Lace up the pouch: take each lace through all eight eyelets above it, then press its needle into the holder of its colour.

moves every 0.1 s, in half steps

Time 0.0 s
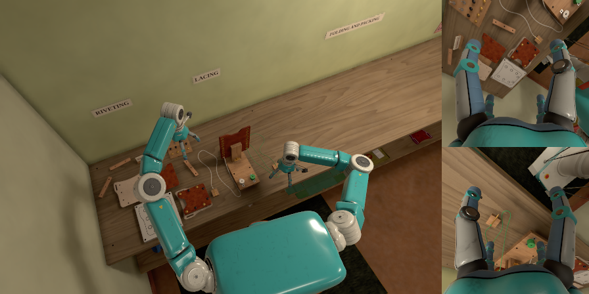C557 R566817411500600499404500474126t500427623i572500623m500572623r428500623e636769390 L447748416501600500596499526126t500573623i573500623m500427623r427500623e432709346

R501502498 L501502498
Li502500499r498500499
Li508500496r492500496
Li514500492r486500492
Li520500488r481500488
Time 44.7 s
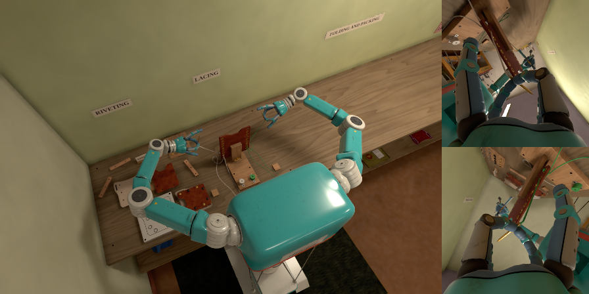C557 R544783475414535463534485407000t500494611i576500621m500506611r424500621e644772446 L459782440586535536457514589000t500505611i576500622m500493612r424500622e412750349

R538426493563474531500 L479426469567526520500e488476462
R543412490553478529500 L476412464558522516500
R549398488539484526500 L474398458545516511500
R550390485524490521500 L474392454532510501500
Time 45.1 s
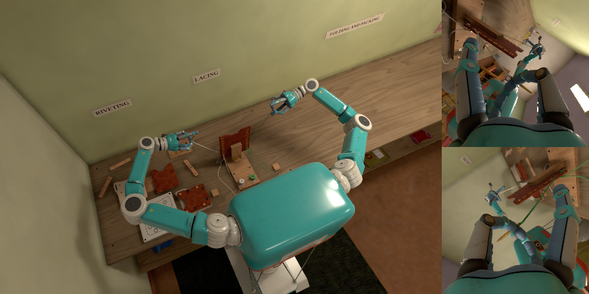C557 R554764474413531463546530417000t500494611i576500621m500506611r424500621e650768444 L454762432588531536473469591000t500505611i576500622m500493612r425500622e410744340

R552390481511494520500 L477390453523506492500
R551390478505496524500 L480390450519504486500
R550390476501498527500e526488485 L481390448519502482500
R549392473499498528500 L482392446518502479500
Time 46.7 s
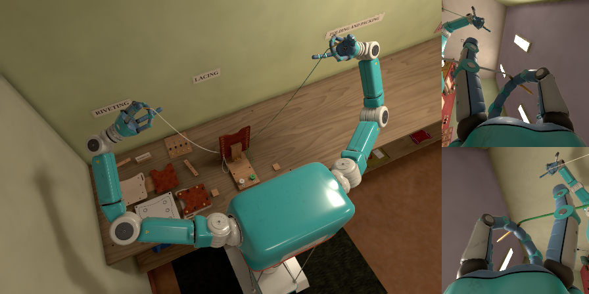C557 R592665459416460464516546412000t500494611i576500621m500506611r424500621e657745441 L438664394585460535448454572000t500505611i576500622m500493612r425500622e411727320

R537384490489500526500 L480384470508500475500e510470522
R534384491490500524500 L482384471509500474500e511468531
R534384493490500524500 L481384472511500474500e515464537
R530394496490502524500 L484392478510500478500
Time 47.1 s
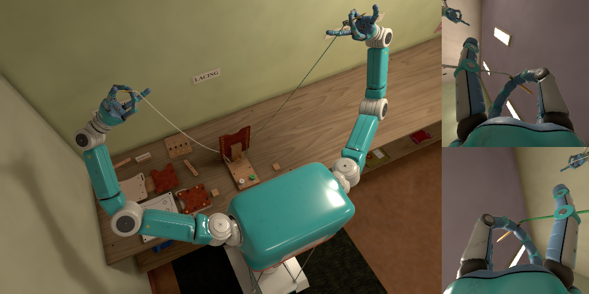C557 R600638457425442468508540409000t500494611i576500621m500506611r424500621e651732443 L433637387576442530441459569000t500505611i576500622m500493612r425500622e413720326

R526406496491502520500 L486404481509498480500
R519428497493500517500 L489428484507498483500
R512454497495500511500 L492454488505500489500
R505478498 L496478494
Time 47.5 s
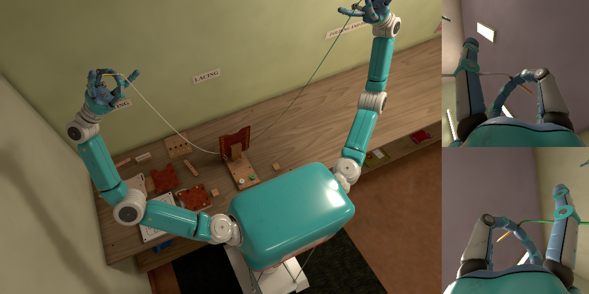C557 R605619457434431472502536407000t500494611i576500621m500506611r424500621e646722442 L430618384567431527435463567000t500505611i576500622m500493612r425500622e417713333

L501494498
hold
hold
R502502496
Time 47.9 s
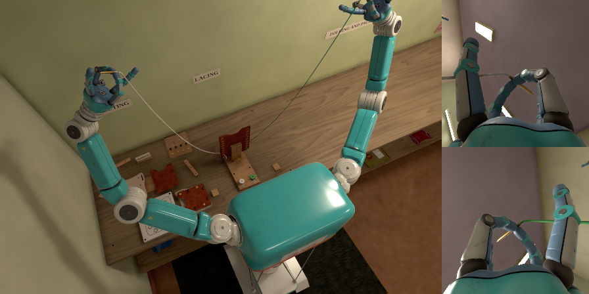C557 R605617457434430473502535406000t500494611i576500621m500506611r424500621e646721442 L430616383566430526435464567000t500505611i576500622m500493612r425500622e418713333

hold
hold
R503502497
hold
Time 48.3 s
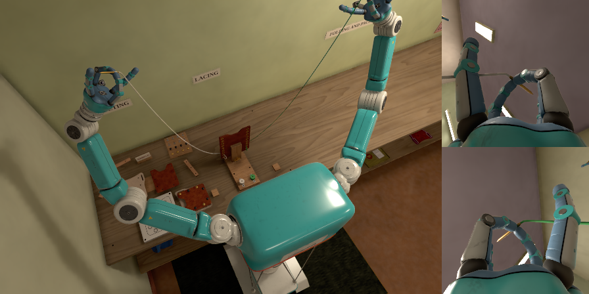C557 R606617457434430473502535406000t500494611i576500621m500506611r424500621e646721442 L429616383566430527435464567000t500505611i576500622m500493612r425500622e417713333

R502502496
hold
hold
hold
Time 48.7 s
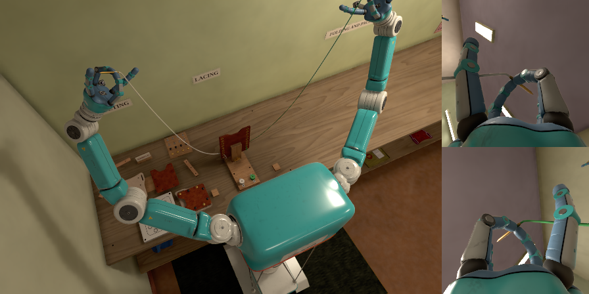C557 R606618457434430473502535406000t500494611i576500621m500506611r424500621e646721442 L429616383566430527435464567000t500505611i576500622m500493612r425500622e418713333

hold
hold
R502502496
R503498497 L500498496
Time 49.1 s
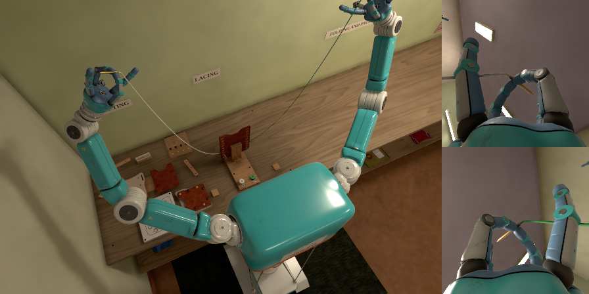C557 R606618457434430473502535406000t500494611i576500621m500506611r424500621e646721442 L429616383566430527435464567000t500505611i576500622m500493612r425500622e418713333

R505494498 L498492495
R506492496 L501490494
R505492498 L501492494
R505492498 L498492495
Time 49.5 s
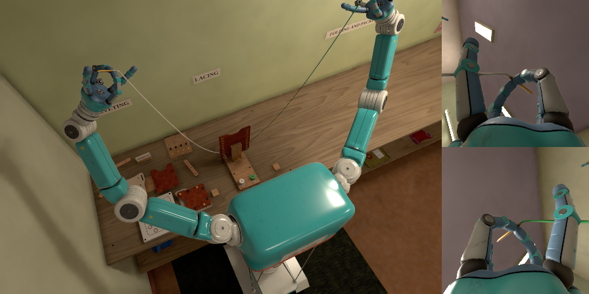C557 R607616457434430473502535406000t500494611i576500621m500506611r424500621e645719441 L429614383566430526435464567000t500505611i576500622m500493612r425500622e419711334

R503490497 L498492495
R503490497 L498490495
R506492496 L498490495
R506492496 L498492495
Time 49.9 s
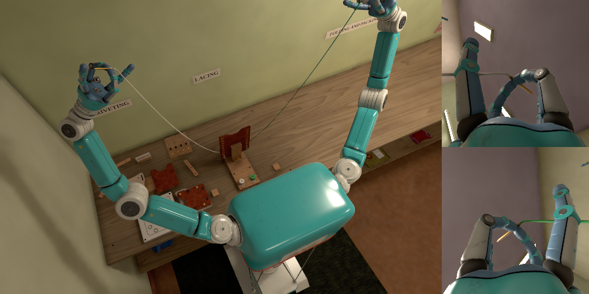C557 R608613457434430472502535406000t500494611i576500621m500506611r424500621e644716441 L428612382566430527435464567000t500505611i576500622m500493612r425500622e420709335

R505492498 L498492495
R505492498 L498492495
R505490498 L499490493
R505490498 L499490493
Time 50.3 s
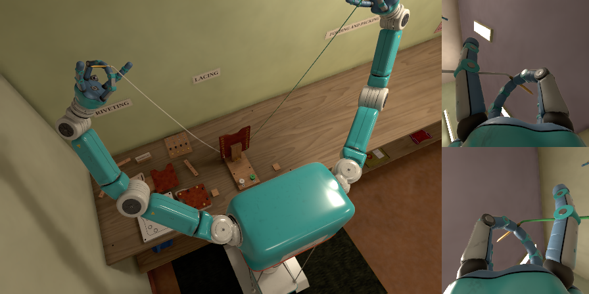C557 R609611457434430473502535406000t500494611i576500621m500506611r424500621e643714440 L427610381566430527435464567000t500505611i576500622m500493612r425500622e422706337

R506492496 L498492495
R506492496 L498492495
R501502498 L502504496
R500506496 L504506495
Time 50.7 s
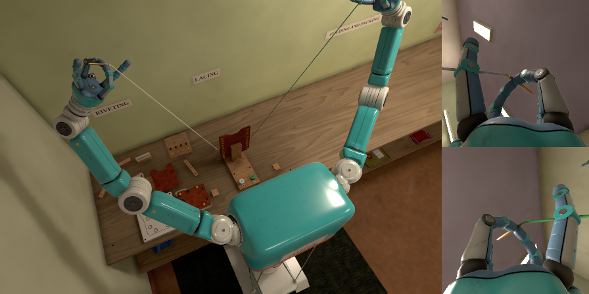C557 R609610457434430473502535406000t500494611i576500621m500506611r424500621e642712439 L427609381566430527435464567000t500505611i576500622m500493612r425500622e423705338

hold
hold
L503502499
hold
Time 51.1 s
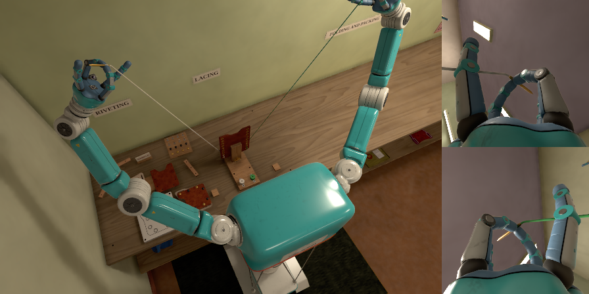C557 R609610457434430473502535406000t500494611i576500621m500506611r424500621e643712439 L427609381566430527435464567000t500505611i576500622m500493612r425500622e423705337

hold
hold
hold
R490508498501500498500 L510508507499500502500
R474516500502500494500 L519516517498500506500
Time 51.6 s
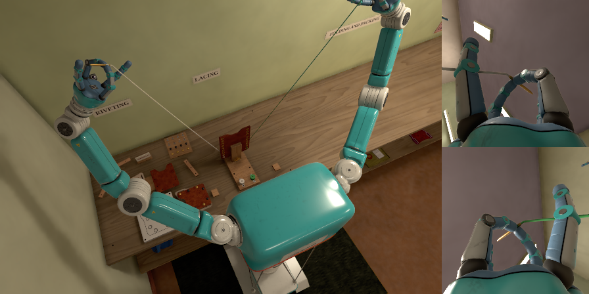C557 R609610457434430473502535406000t500494611i576500621m500506611r424500621e642713439 L427609381566430527435464567000t500505611i576500622m500493612r425500622e422706337

R450530505505500489500 L532530536494500513500
R428542506507500483500 L546542555494500519500
R411554509509500480500 L558554568493500521500
R402562510510500476500 L563564575490500522500
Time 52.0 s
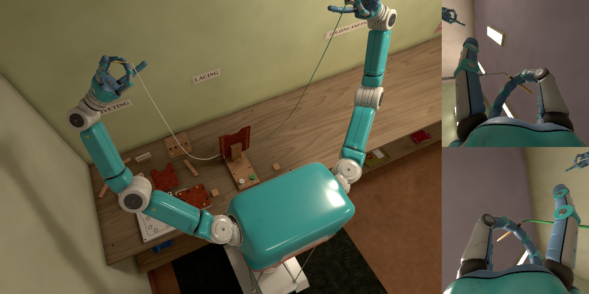C557 R593619459426440469506539408000t500494611i576500621m500506611r424500621e639716442 L437618393574440530440459569000t500505611i576500622m500493612r425500622e422708341

R403568508510500476500 L563570575490500524500t500494496i501500499m500510492
R403572508510500476500 L562574573492500525500
R406576510510500476500 L560578572492498525500
R410580511510500476500 L557582570490498524500i499500500
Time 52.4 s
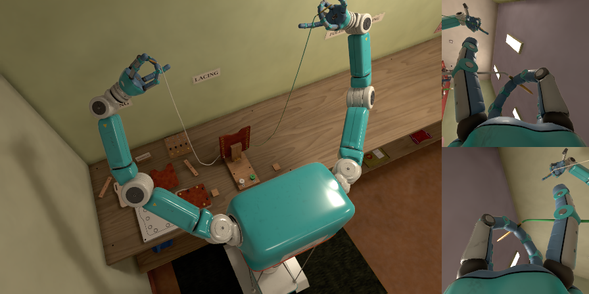C557 R572635461417457465514545412000t500494611i576500621m500506611r424500621e634720446 L451634411583457534447454571000t500505612i576500622m500493612r425500622e422711347

R415586511510500476500 L552584566490500524500
R421590512510500478500 L549590563490500522500e502510520
R431594514509500480500 L543596558493500521500
R437602514509500480500 L533602554493500521500
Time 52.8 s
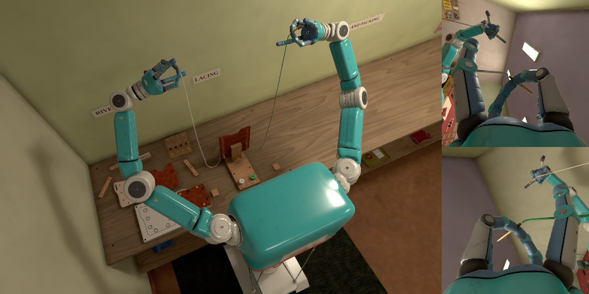C557 R554655464411473462522548415000t500494611i576500621m500506611r424500621e630726450 L461653426589473537455451574000t500505612i575500622m500493612r425500622e422715351

R447608516511500481500 L523608547493500521500
R457612518512500481500 L517612542497498523500
R467614521519502486500 L510616537505498524500
R472616520526502490500 L507616534513498525500
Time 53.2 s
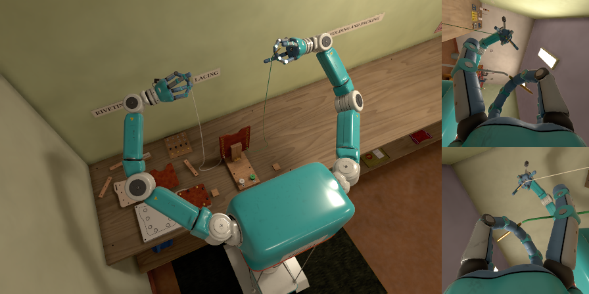C557 R543679468409489461528553420000t500494611i576500621m500506611r424500621e629736452 L465678436592489538463445575000t500505612i575500622m500493612r425500622e420722354

R474616519534502493500 L504616530519498528500e491534507
R474616519538500497500 L503618528525498528500e491534507
R478618516539500500500 L504618526529500528500e492542509
R480620515541500500500 L502620525531502529500e493546510
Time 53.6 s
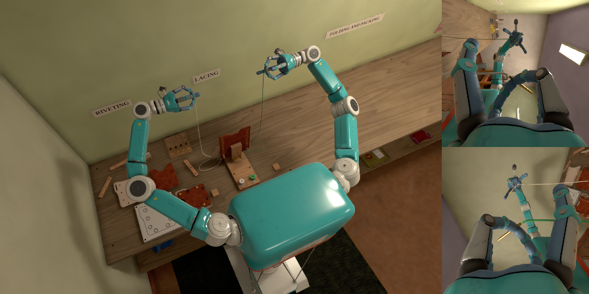C557 R538705473408502461529572437000t500494611i576500621m500506611r424500621e629747453 L466704443592502538475426563000t500505612i575500622m500493612r425500622e417731356

R483618514542498503500 L504618521531502529500e494546508
R484620513541496505500 L505620519532502527500e494548504
R485620509539496506500 L504620517531504524500
R486620507538496508500 L506622511530504522500
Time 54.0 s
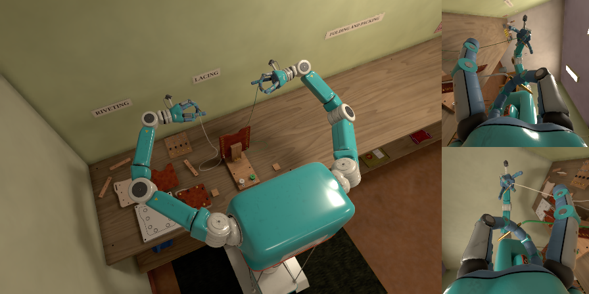C557 R534728476409510461527587460000t500494611i576500621m500506611r424500621e629761453 L466727448592510538490412546000t500505612i575500622m500493612r425500622e416742358

R488624503534496508500 L508622508530504517500
R490622498528496506500 L508622506527504514500
R491620496524496506500 L509620504523504512500
R493618495523496508500 L511618500520504509500e505562498
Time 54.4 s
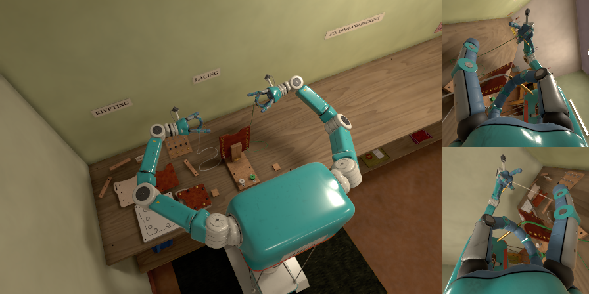C557 R531759476409515461522596484000t500494611i576500621m500506611r424500621e629775450 L468757450591514538504403525000t500505612i575500622m500493612r425500622e416757358

R495618496520496509500 L509616500520502509500e507560499
R495614496518496508500 L506614501518502508500e512560503
R493610495517498507500 L506610501517502507500e515558505
R493608495515498506500 L509608500515502506500e519556506
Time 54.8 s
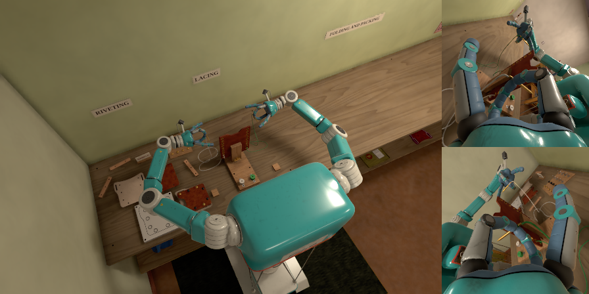C557 R530784476409514461516599498000t500494611i576500621m500506611r424500621e627789445 L469783451591514539510401511000t500505612i575500622m500493612r425500622e419771358

R492604494511498505500 L511602500511502505500
R488600493508500501500 L512600503507502503500
R483590493504500500500 L519590506
R480578491 L525578507502500501500
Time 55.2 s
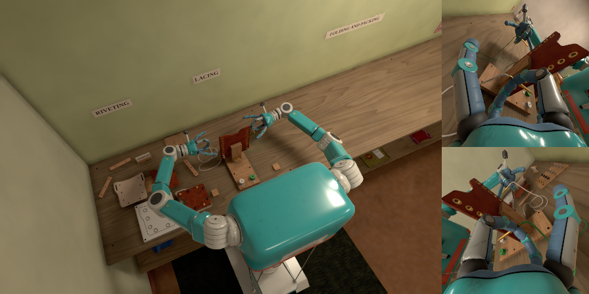C557 R527805475409515461514599504000t500494611i576500621m500506611r424500621e622797440 L472804452591514538512401505000t500505612i575500622m500493612r425500622e425783361

R481558489 L521556507
R484536491 L515534505
R492516494 L510516502
hold
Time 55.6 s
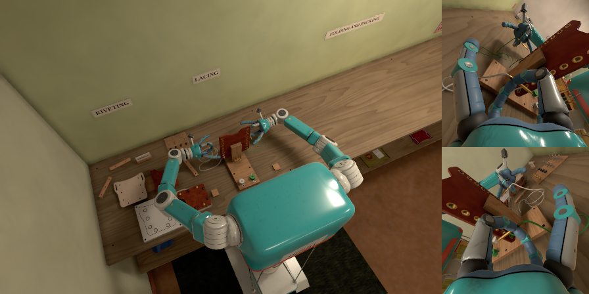C557 R524814473409515461514599505000t500494611i576500621m500506611r424500621e618800438 L475812453591513538513401505000t500505612i575500622m500493612r425500622e429788363

hold
hold
hold
hold
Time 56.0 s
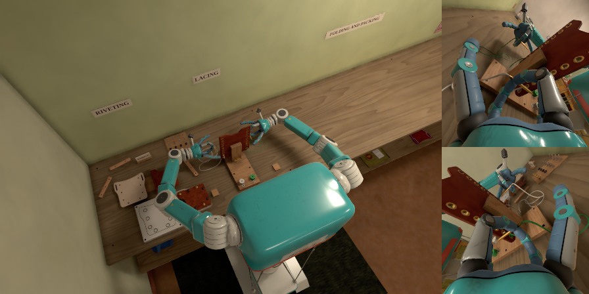C557 R524814473409515461514599505000t500494611i576500621m500506611r424500621e618800438 L475813453591514538513401505000t500505612i575500622m500493612r425500622e429788363

R498498499 L500498500
hold
R500500500
hold
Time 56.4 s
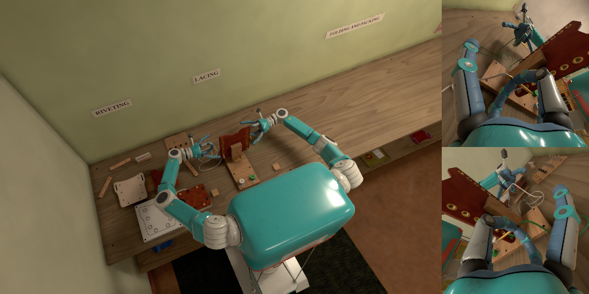C557 R523814473409515461514599505000t500494611i576500621m500506611r424500621e618800439 L475812454591514538513401505000t500505612i575500622m500493612r425500622e429787363

hold
hold
hold
hold
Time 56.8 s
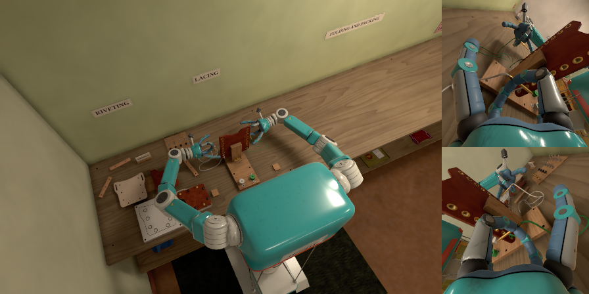C557 R523814473409515461514599505000t500494611i576500621m500506611r424500621e618800439 L475812454591514538513401505000t500505612i575500622m500493612r425500622e429787363

hold
hold
R491500492501500503500 L511502500
R478500486i499500501m500493495 L522502505502498501500
